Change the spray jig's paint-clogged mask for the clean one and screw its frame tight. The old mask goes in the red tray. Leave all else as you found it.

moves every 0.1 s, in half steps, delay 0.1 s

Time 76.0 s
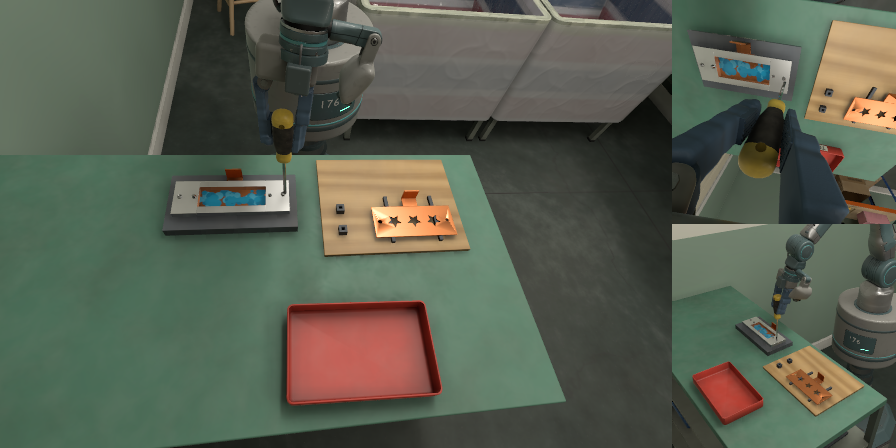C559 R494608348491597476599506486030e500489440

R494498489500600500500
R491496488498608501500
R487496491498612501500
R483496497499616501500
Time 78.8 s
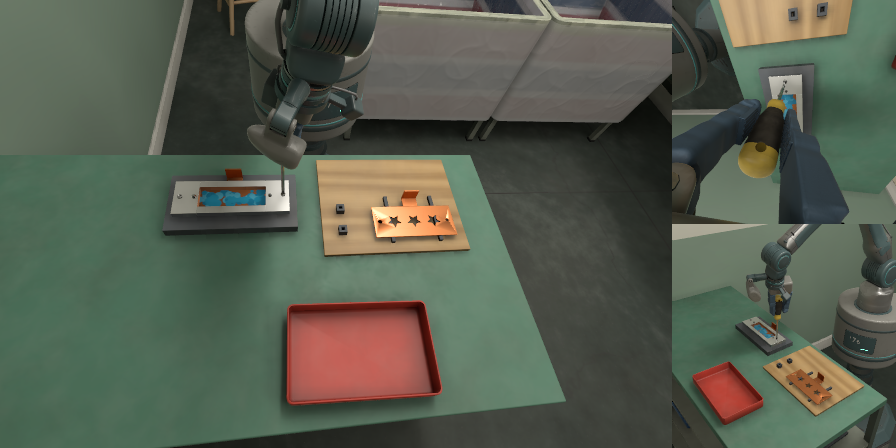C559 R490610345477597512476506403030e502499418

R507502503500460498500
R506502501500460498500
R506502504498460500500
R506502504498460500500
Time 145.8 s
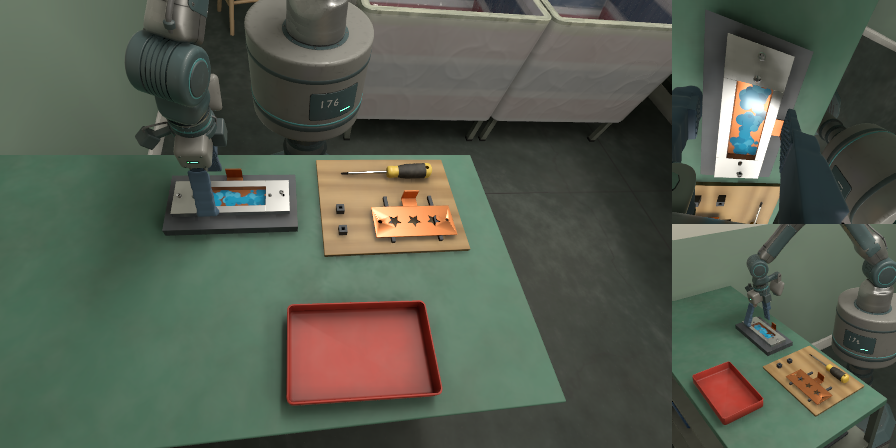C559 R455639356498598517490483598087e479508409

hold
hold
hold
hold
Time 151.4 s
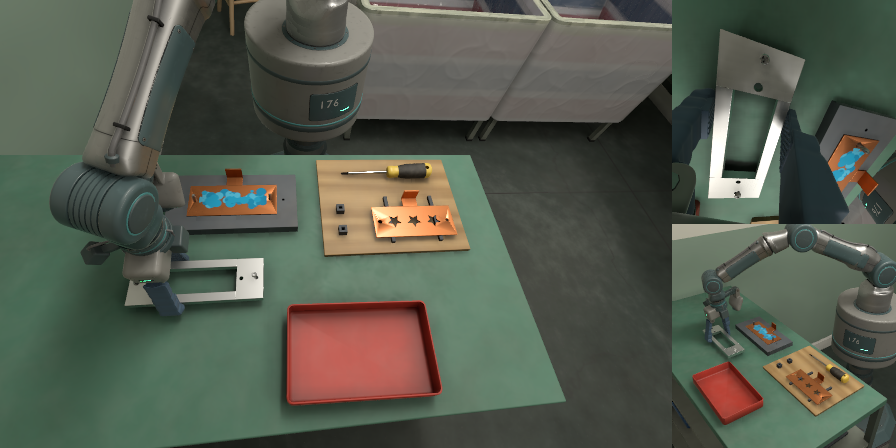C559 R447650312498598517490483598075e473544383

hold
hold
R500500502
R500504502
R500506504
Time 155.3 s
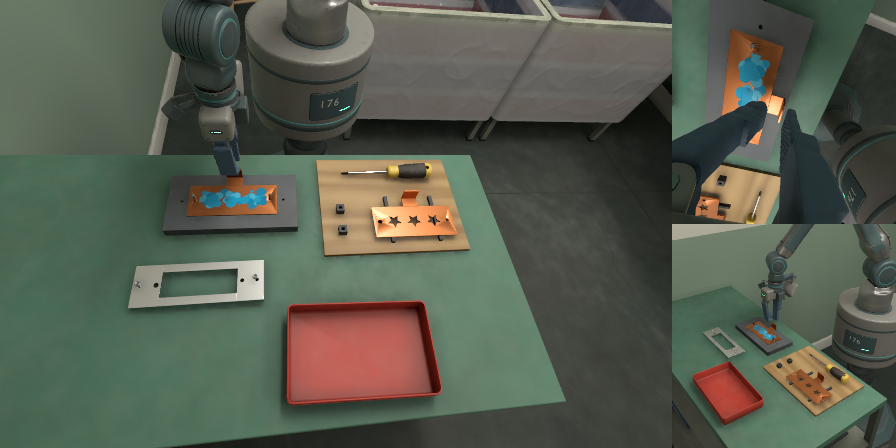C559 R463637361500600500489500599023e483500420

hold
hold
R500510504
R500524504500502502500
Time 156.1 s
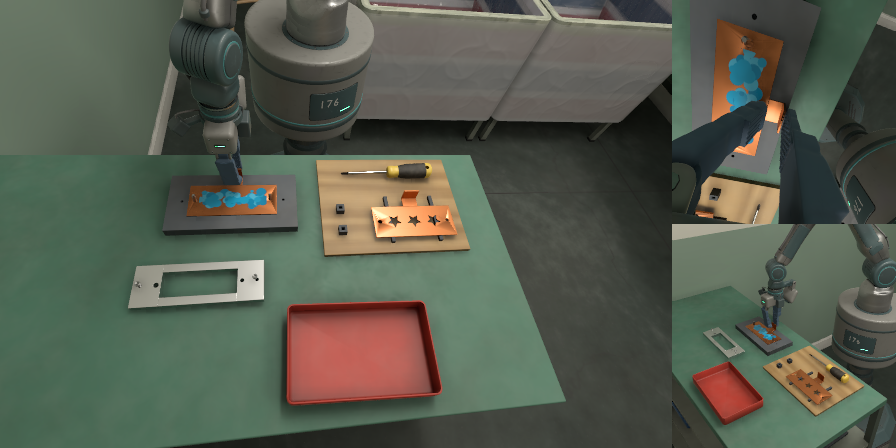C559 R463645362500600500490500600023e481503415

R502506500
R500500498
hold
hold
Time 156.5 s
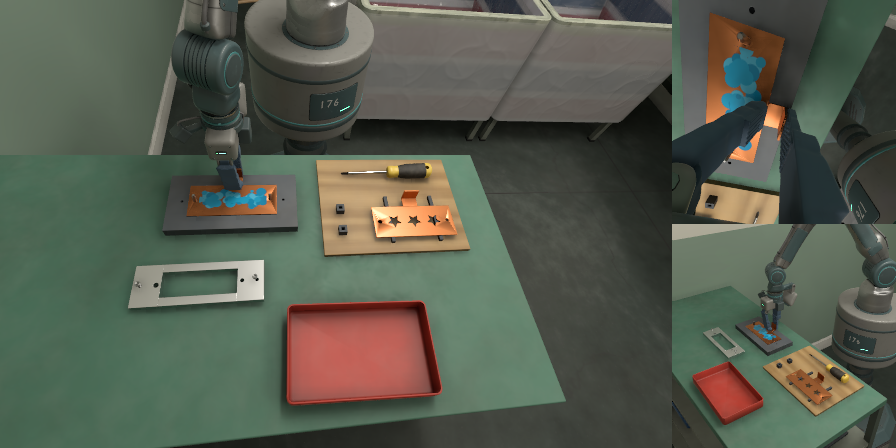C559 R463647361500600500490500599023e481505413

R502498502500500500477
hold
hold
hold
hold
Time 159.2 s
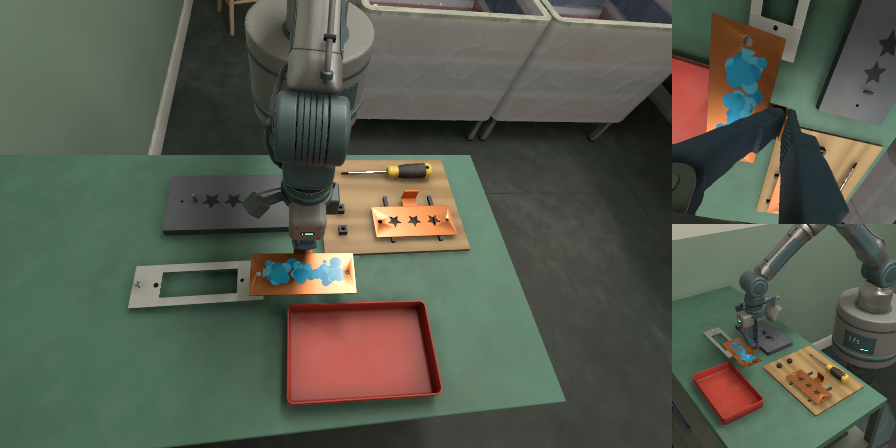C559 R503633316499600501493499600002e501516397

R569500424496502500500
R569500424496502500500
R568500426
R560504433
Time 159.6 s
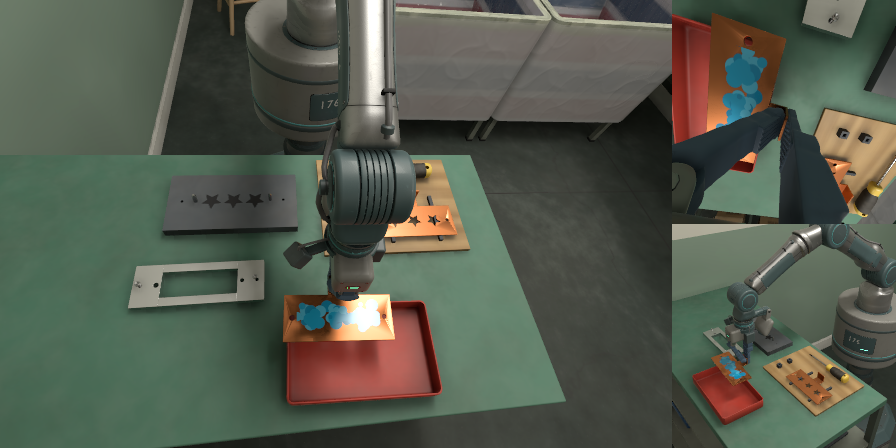C559 R518634299499600501495499600002e508530387

R549512446496502500500
R528520469
R508524490
R500512502
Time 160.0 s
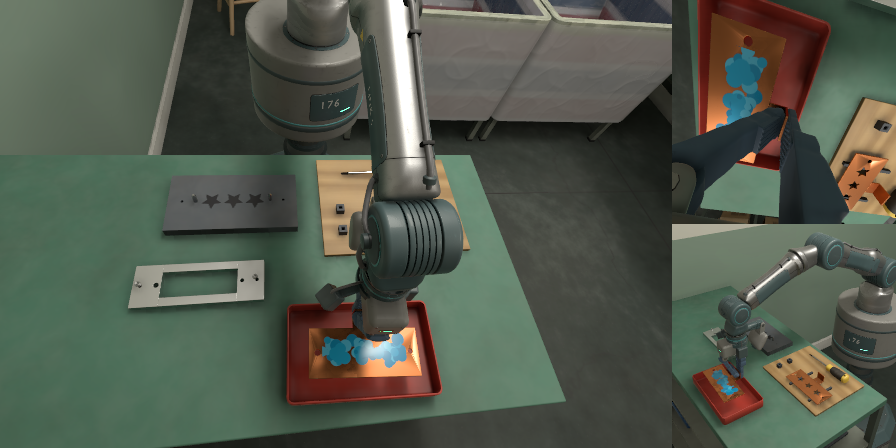C559 R527639289499600501495499600002e514545379

hold
R500494502
hold
R500498502
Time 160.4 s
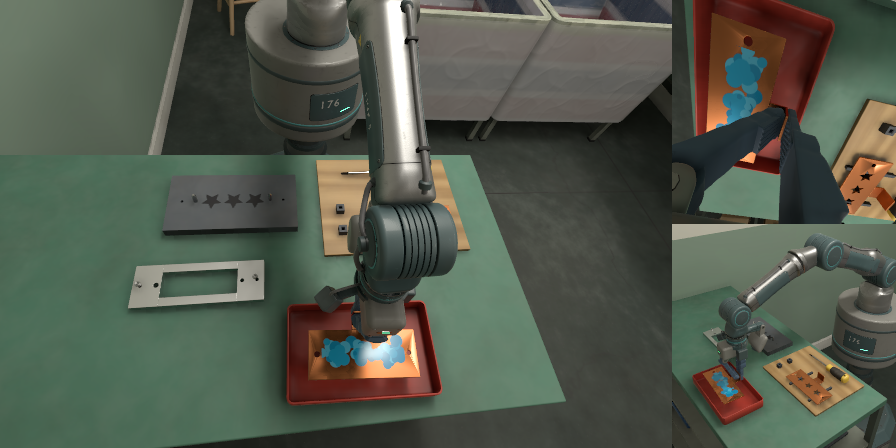C559 R526640289500600500495500600002e514546379

R500504496498496500500
R498512490498492500500
R498526494
R500534500498498500500
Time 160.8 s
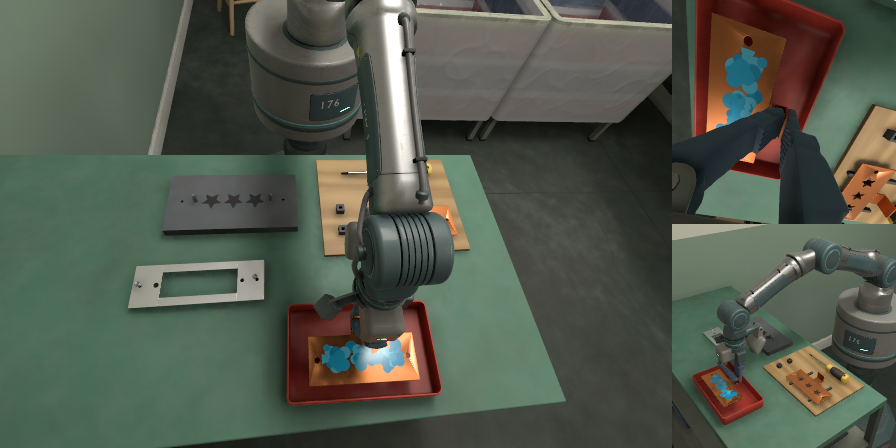C559 R526643287500600500492500600002e514549378

R502530504
R502518502
R500506502
R500500502
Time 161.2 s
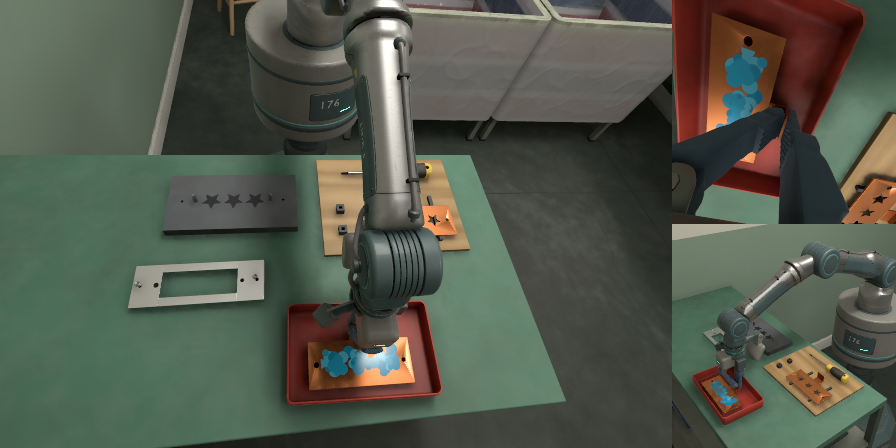C559 R526649287500600500492500600002e514553376

hold
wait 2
R500498504
R500504504
R500506502
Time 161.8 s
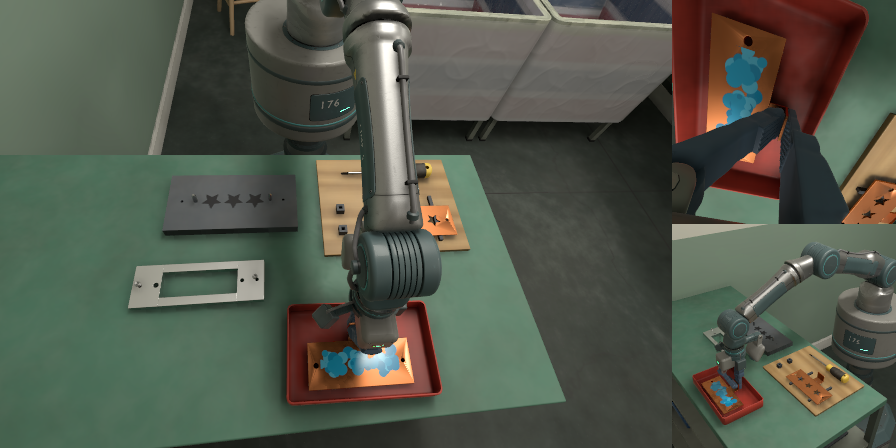C559 R526650287500600500492500600002e514553376

R502506502
R502506504
R500494504
hold
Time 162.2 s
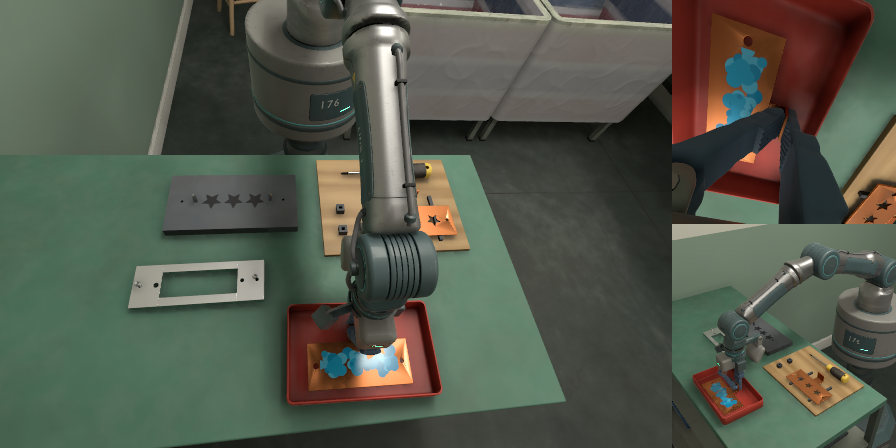C559 R526651287500600499492501600002e514554376

hold
R502496502
hold
hold
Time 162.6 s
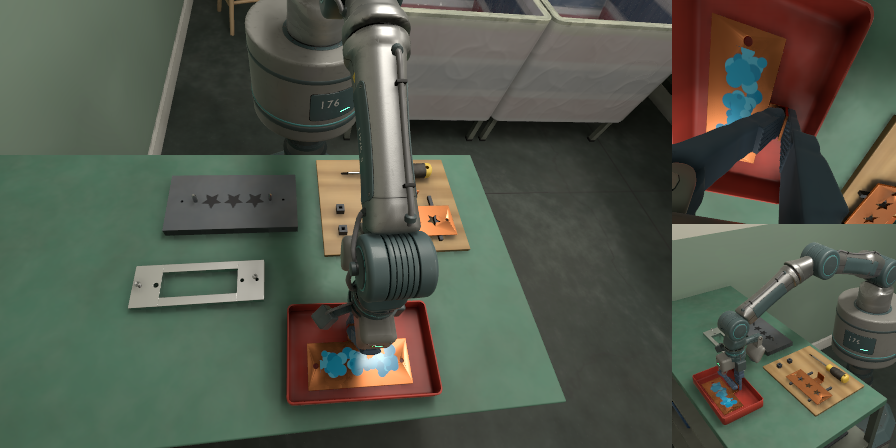C559 R526651287500600500492500600002e514554376

R500496502500500500516
hold
hold
R502498504
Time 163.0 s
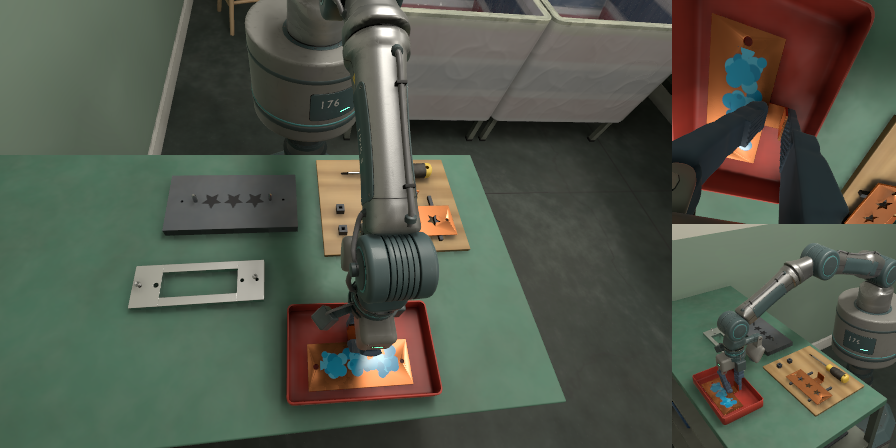C559 R526651287500600500492500600022e514554376

hold
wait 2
R500482506
R499466508
R499444508
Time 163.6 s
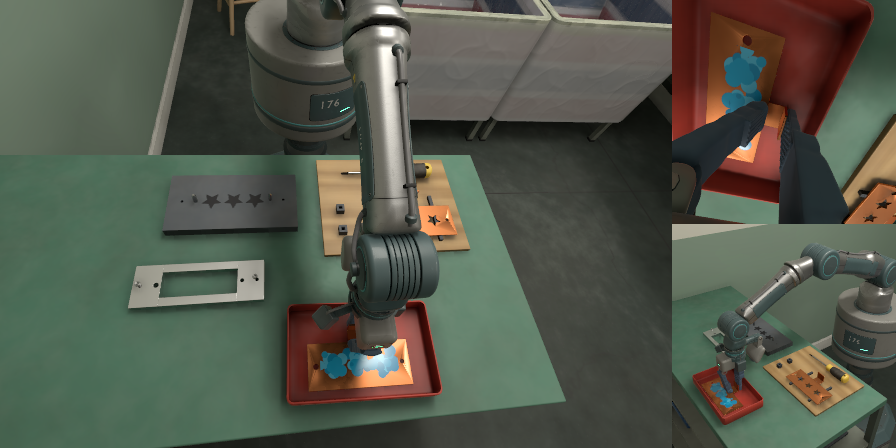C559 R526650287500600500492500600022e514553376

R501430510
R512428531
R525440560502498500500
R535464585
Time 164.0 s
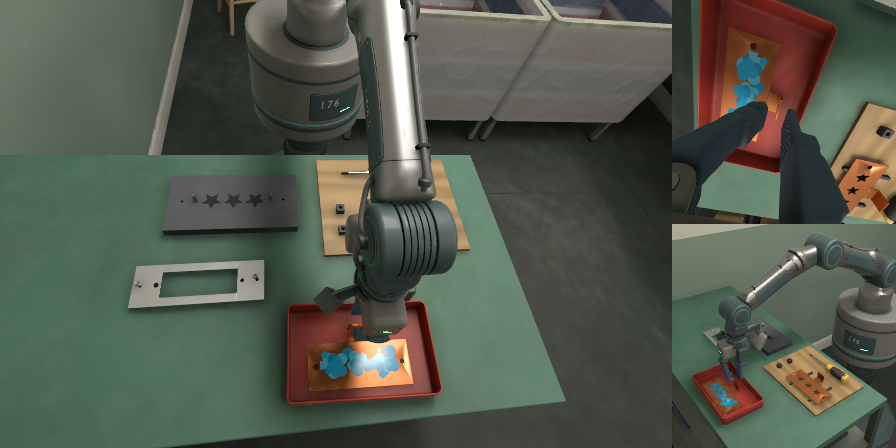C559 R527637290500600499492501600022e514543380

R540486598500498500500
R541496602
R543496602
R541496602502498500500
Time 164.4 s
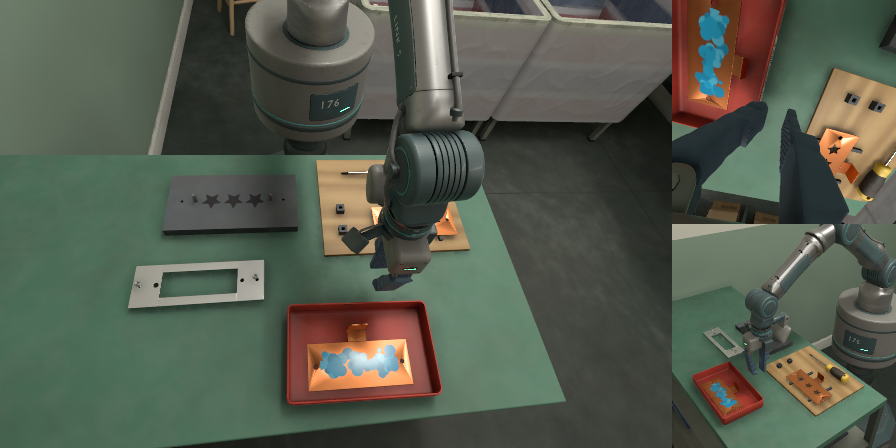C559 R535633309500600499490501600022e517524393

R541496602
R542498603
R542498603
R540496601502498500500
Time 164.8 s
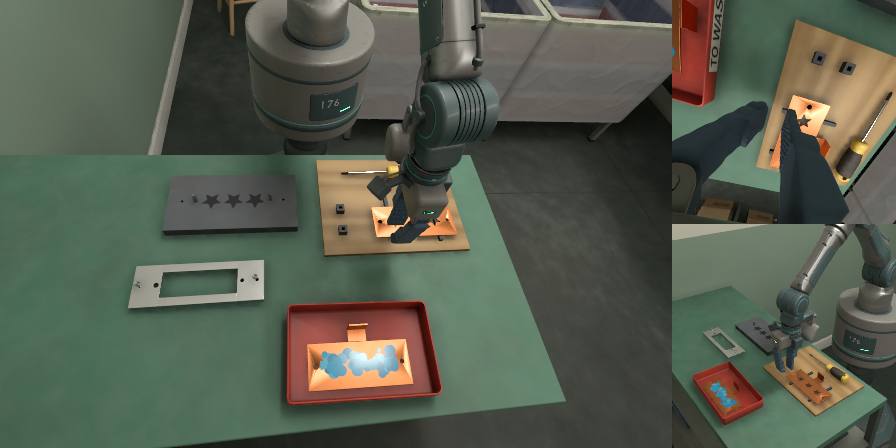C559 R544633331500600499489501599022e521512405

R540498599
R536504592
R530510578500498500500
R517520546
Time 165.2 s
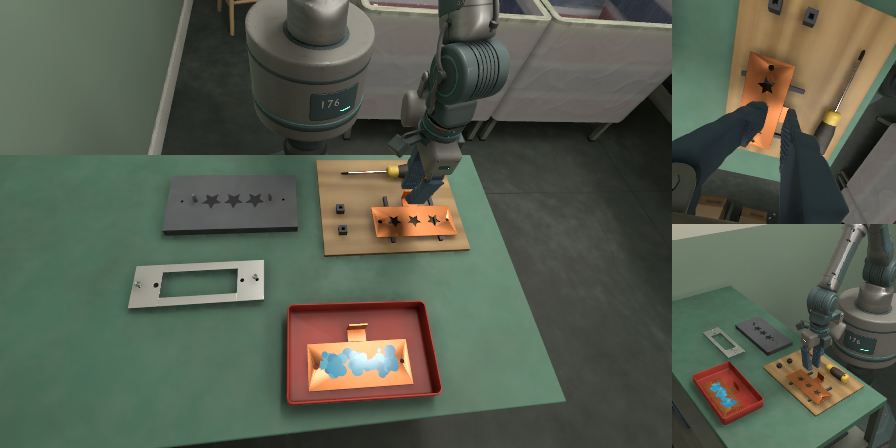C559 R553634352500600499489500599022e525504416

R506526517
R500518502
hold
hold
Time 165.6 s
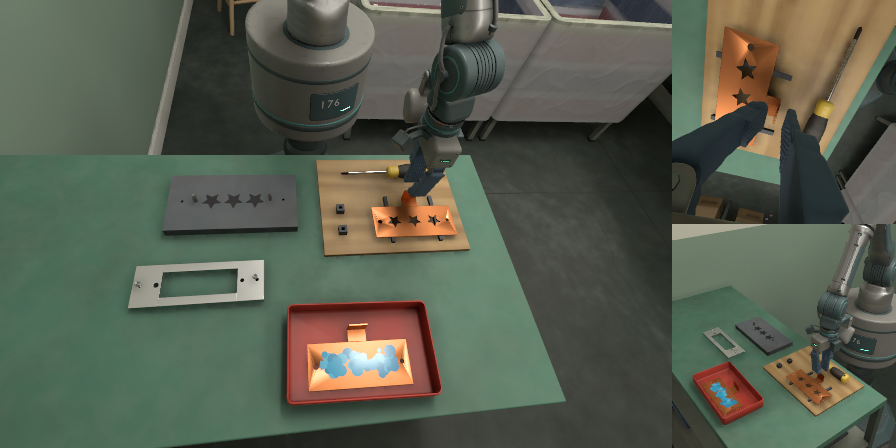C559 R555639358499600499488500599022e527504417

hold
hold
hold
R498500500
hold
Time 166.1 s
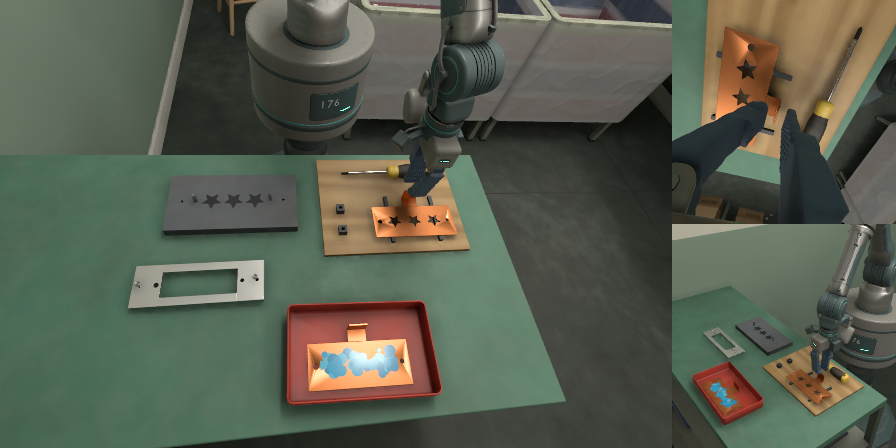C559 R555638358500600500488500599022e527504417

R498498502
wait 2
R502508496500502498500
R505522491
R505532493502502500500
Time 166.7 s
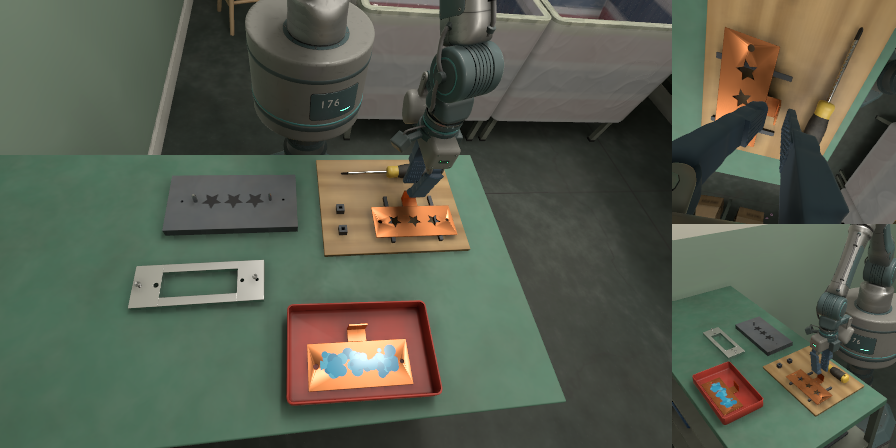C559 R555639358500600500488500599022e527505416

R502534498
R500528502
R498520502
R500508500
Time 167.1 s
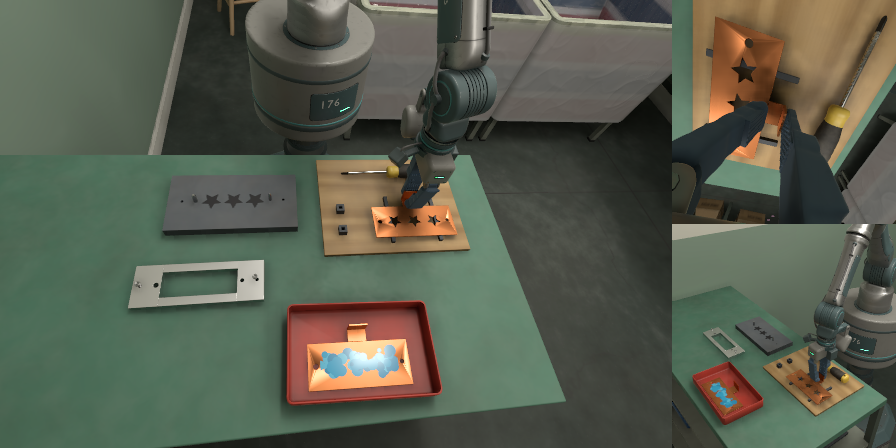C559 R556647356500600501489499599022e529509411

R500500498
hold
hold
R500498500498500500478
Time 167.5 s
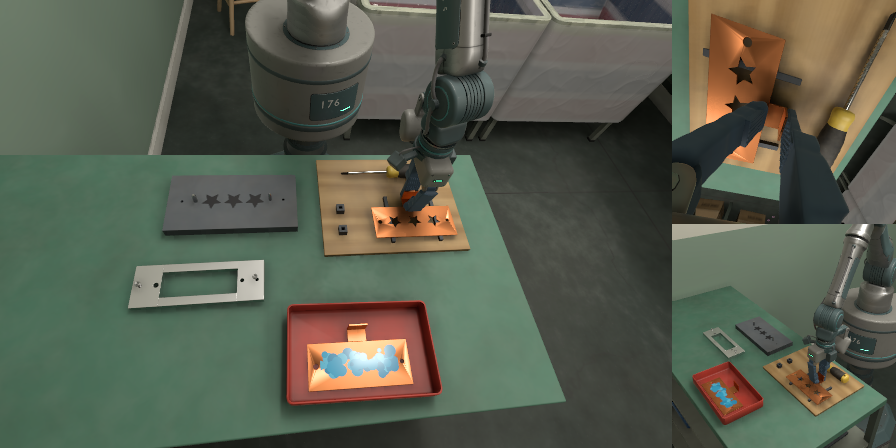C559 R556648356500600501489499599022e530510410

hold
hold
hold
hold
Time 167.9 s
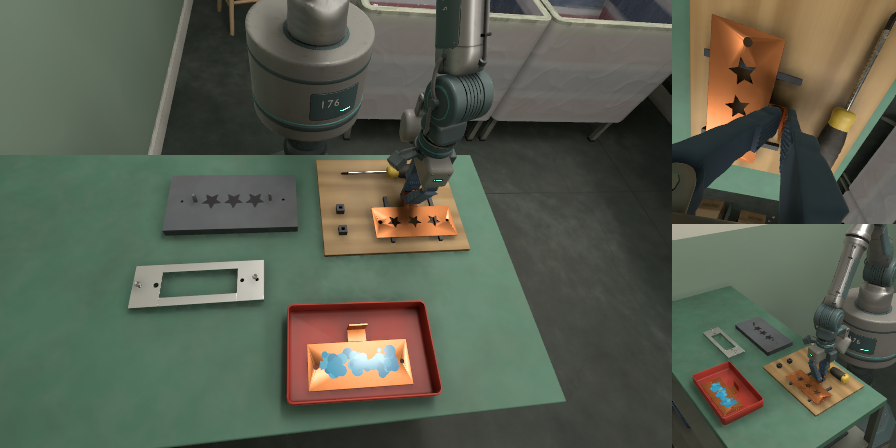C559 R556648356500600500489500599002e530510410

hold
hold
hold
R498486502
R498470502
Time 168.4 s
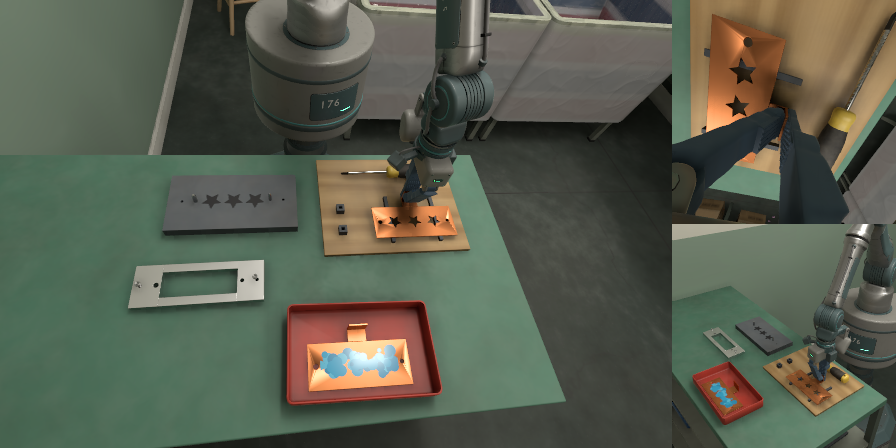C559 R556648356500600500489500599002e530510410

R500450502
R496434502
R470436503500500500500
R439450506
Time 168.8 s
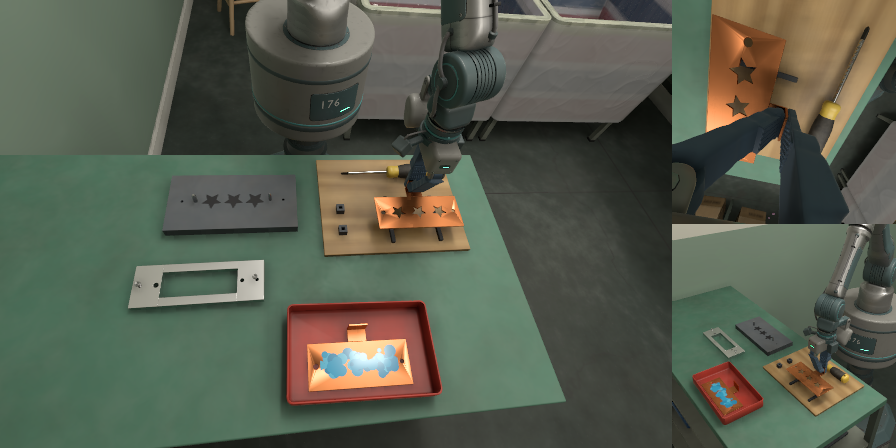C559 R555637356500600500489500599002e527505415

R415472507
R403490506
R399498505
R401500508
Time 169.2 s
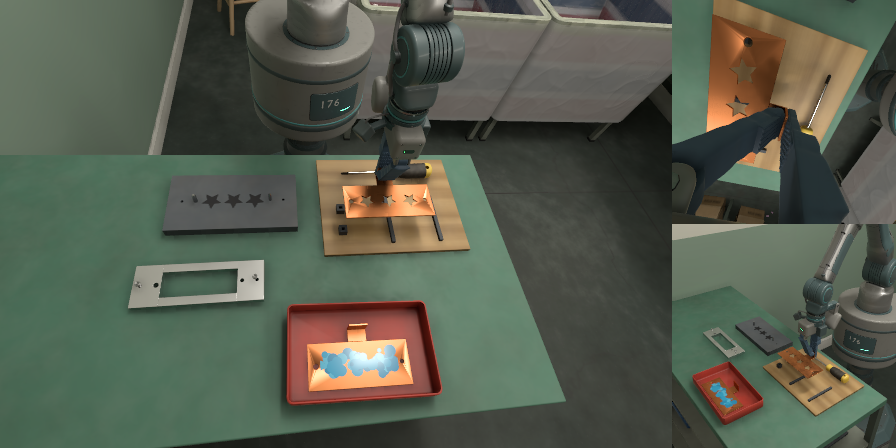C559 R536633357501600501489499599002e518500419

R401500508
R399500507
R399498507
R401498508
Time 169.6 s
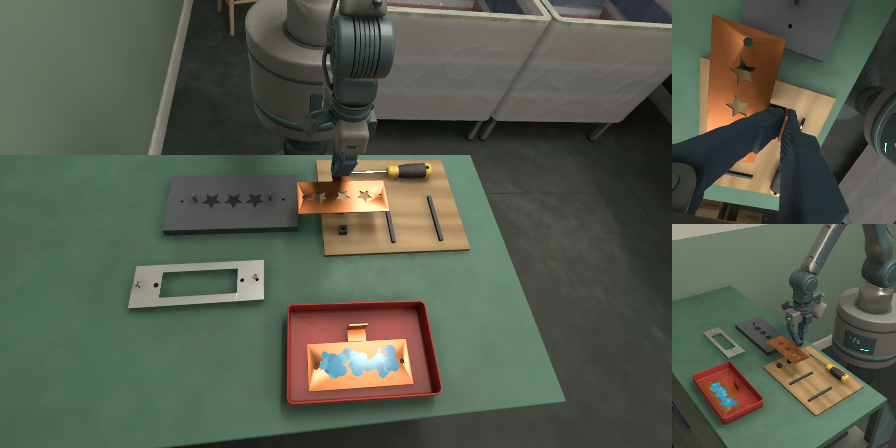C559 R514634358501600501489499599002e508498420

R401498508
R401500508
R401500508
R401498508
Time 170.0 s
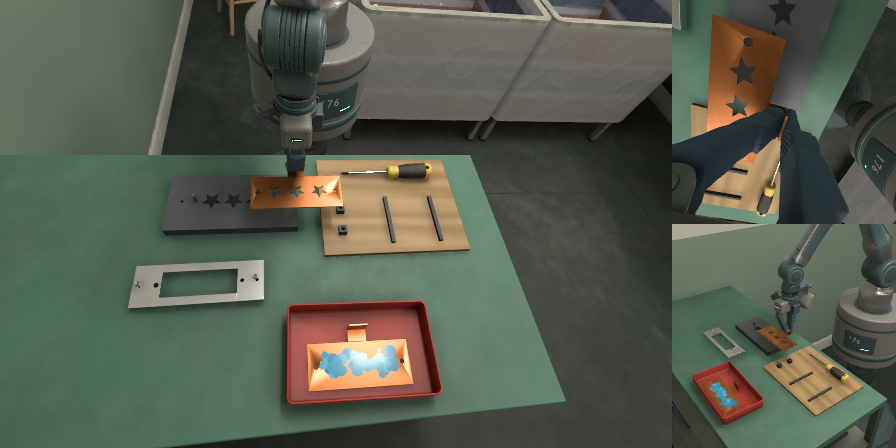C559 R492634359501600501489499599002e498497421

R399498507498500500500
R401500508
R413506507
R431512505
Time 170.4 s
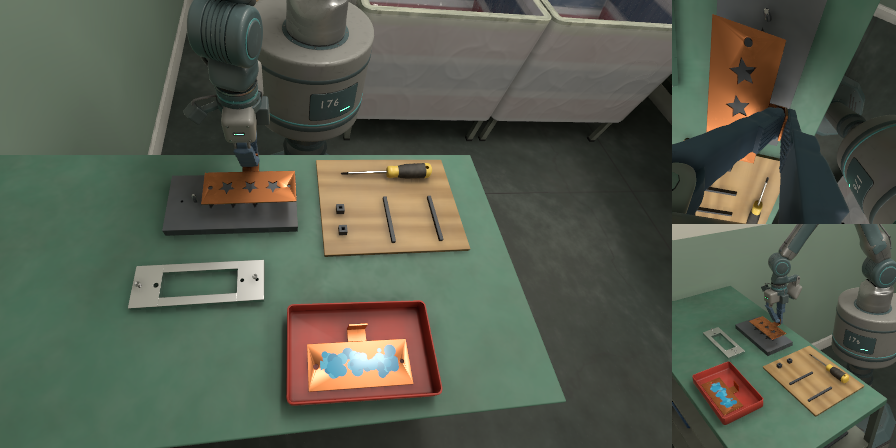C559 R470635361501600501489500599002e487498421

R459520504
R486522501
R500514500
hold
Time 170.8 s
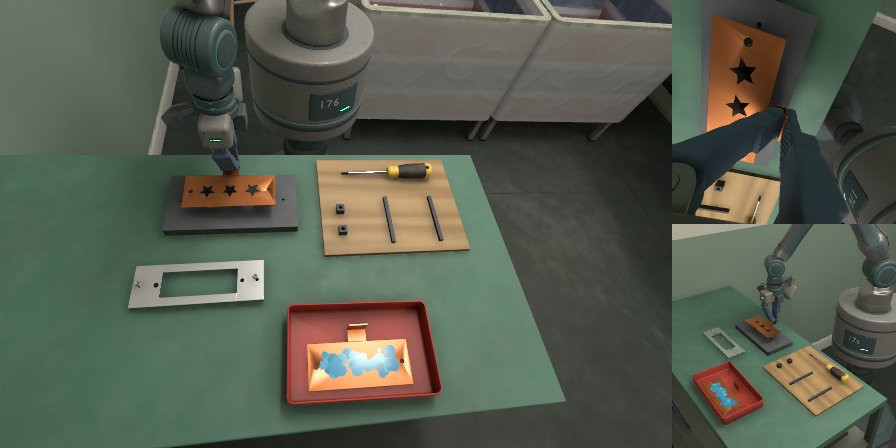C559 R463640361501600501489499599002e482501418

hold
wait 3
R502494502
hold
hold
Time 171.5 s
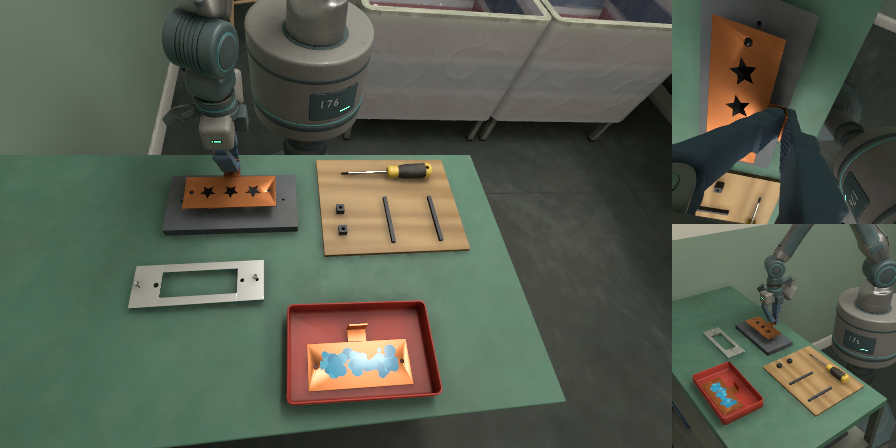C559 R463640361500600501489499599002e482502417

R502496502
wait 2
R502498502
R500502502498500502500
R500506502
R502506502
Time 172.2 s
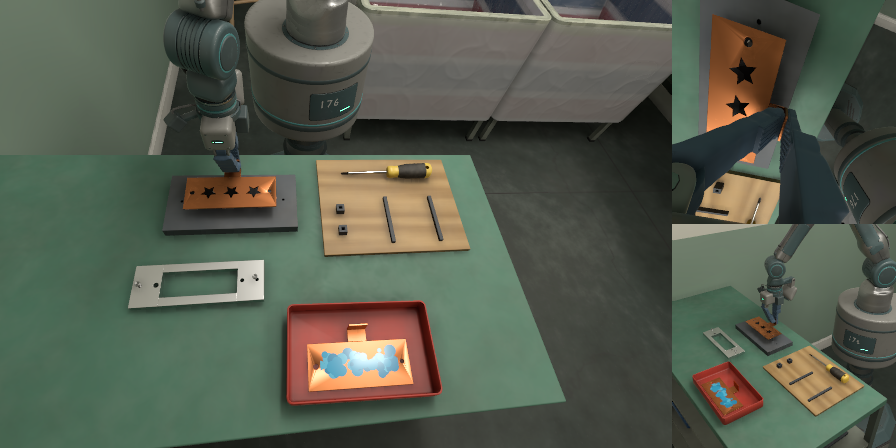C559 R463641361500600500489500599002e482502417

R502506502
R500506502
R500506502
R500506502
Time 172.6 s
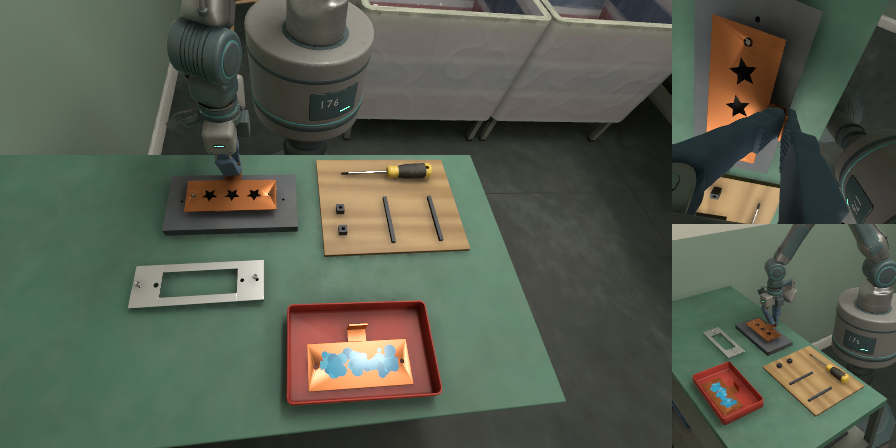C559 R463643361500600500489500599002e482503415

R502506502498500500500
R502504502
R502504502
R500506502
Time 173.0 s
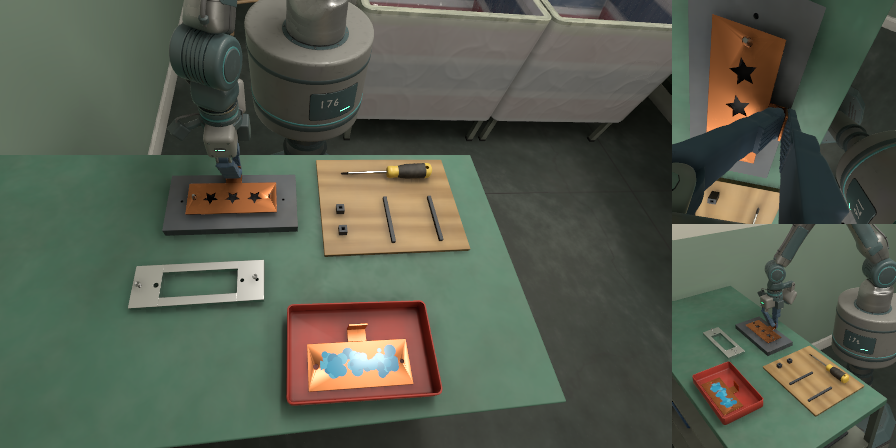C559 R463646361500600500489500599002e481504414

R500506502
R500504502
R502502502
hold
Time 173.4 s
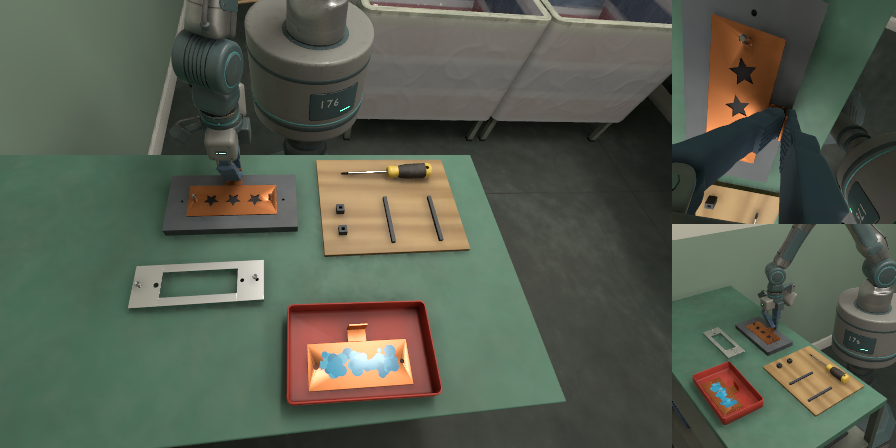C559 R463647361500600500489500599002e481505413

R500496502
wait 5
R502498502500500500516
hold
hold
hold
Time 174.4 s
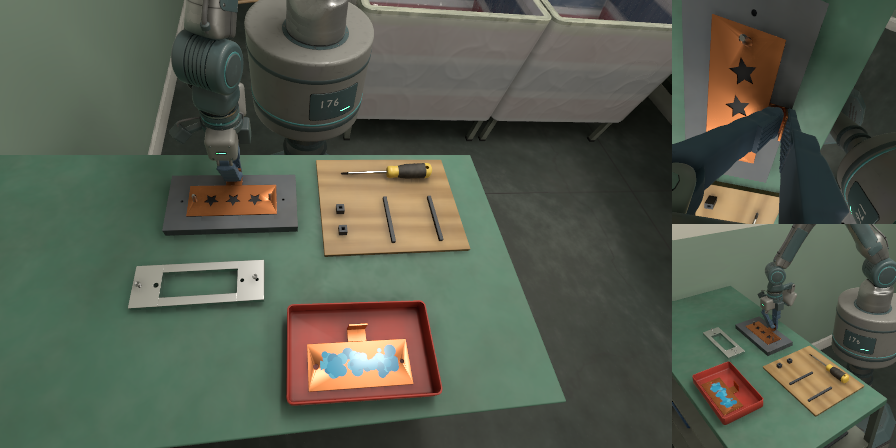C559 R463647361500600500489500599012e481505413

hold
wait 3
R499484506
R499468508
R499444506
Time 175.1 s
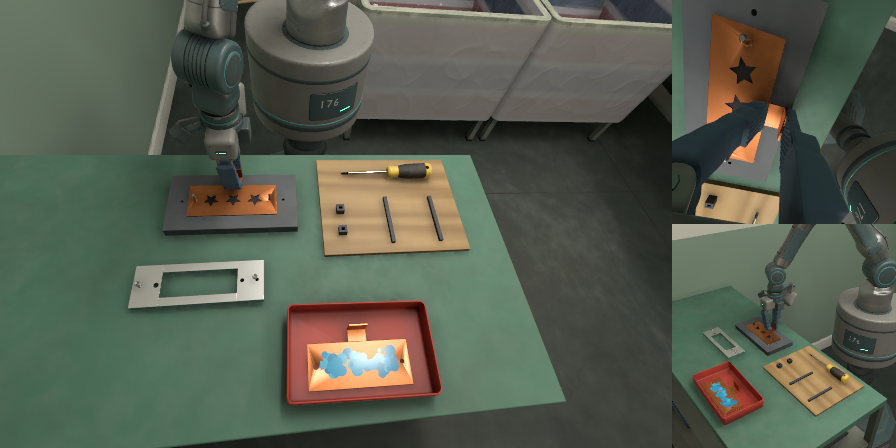C559 R463646361500600500489500599022e481504414

R500430500500500500510
R493432475502500500500
R481448448506500501525
R474474423510500501500
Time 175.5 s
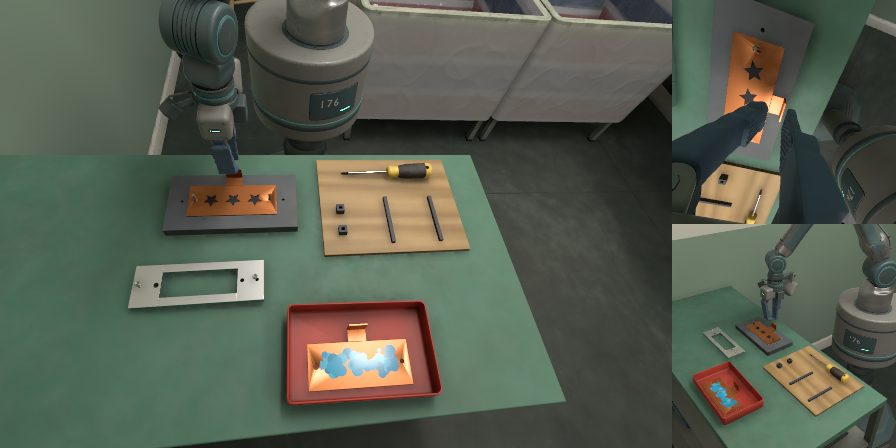C559 R462633360499600500489500599026e483499421

R469496410510500501514
R470506406508500501500
R470506406508502501515
R468504408508502501500
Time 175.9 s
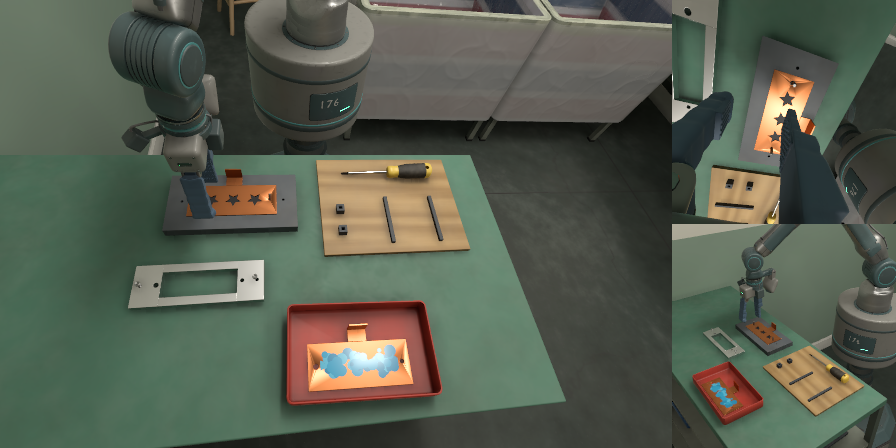C559 R456631341499600508489492599061e480509408

R467506408508500501514
R470508413508500501500
R474514421506500503500
R483530448502500502500
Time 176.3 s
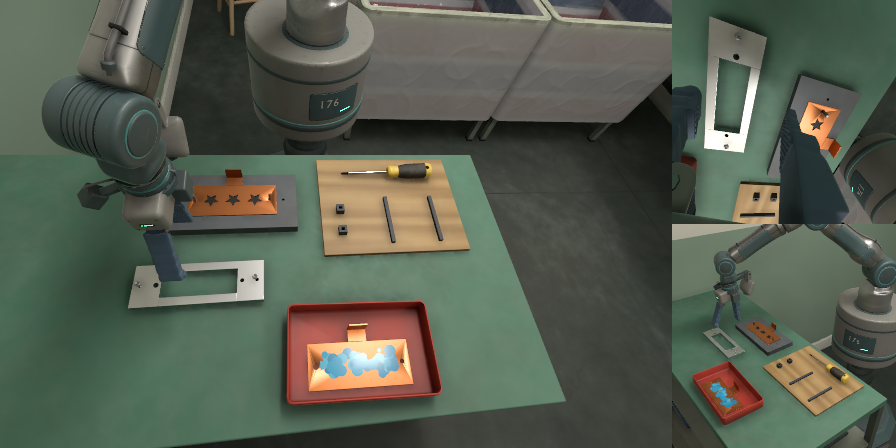C559 R449633320499599515490485598088e475527392

R492546477
R498544496
R500532502
R502516504
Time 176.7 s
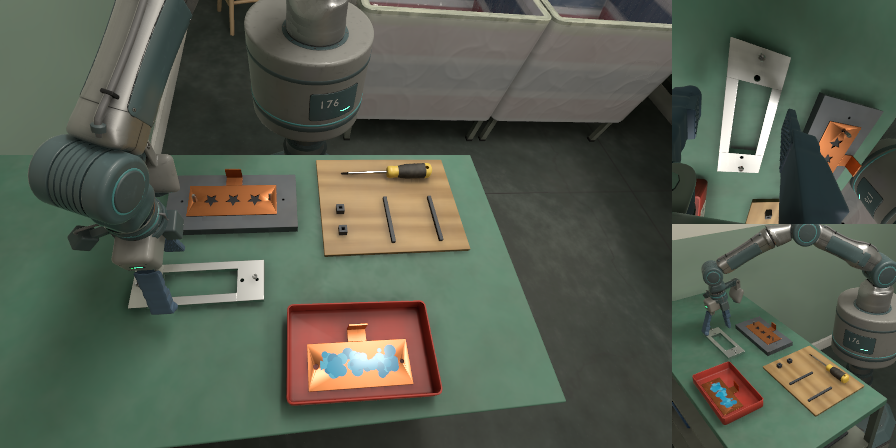C559 R447641313498599517490483598088e474539386

R500502502500500500500
R500496502
hold
R502498502
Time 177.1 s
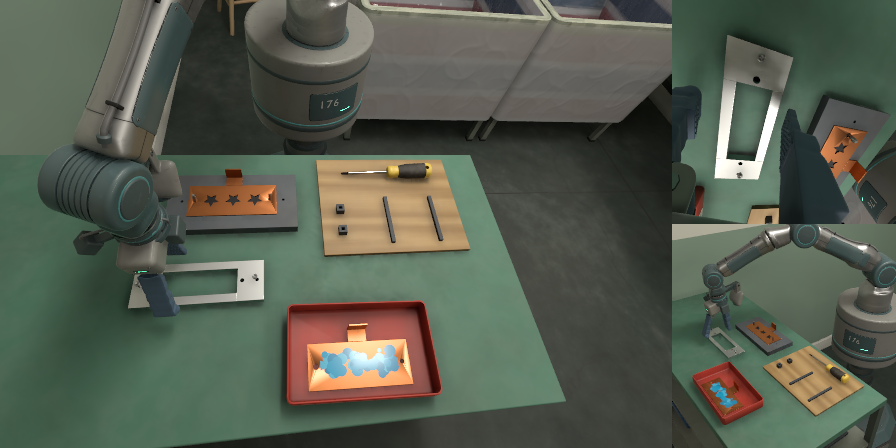C559 R447644313498599517490483598088e473540385

R502508502
R500518502
R500524502
R500526502
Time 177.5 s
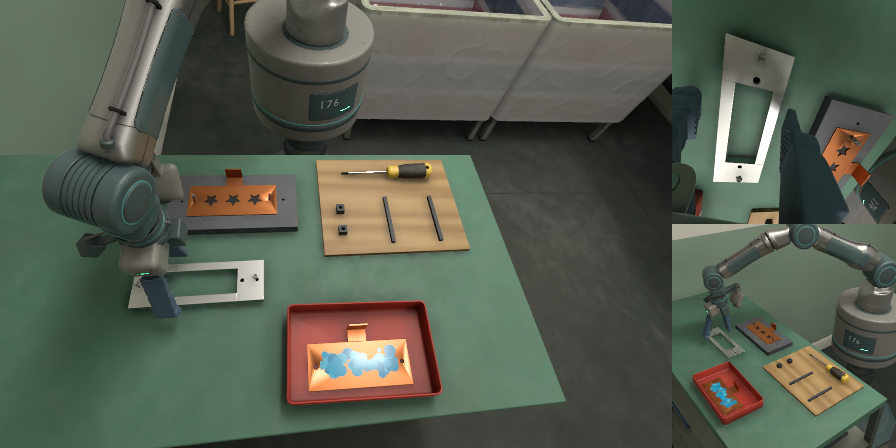C559 R447646313498599517490483598088e473541384

R502522502
R502514502
R502506500
R500500496
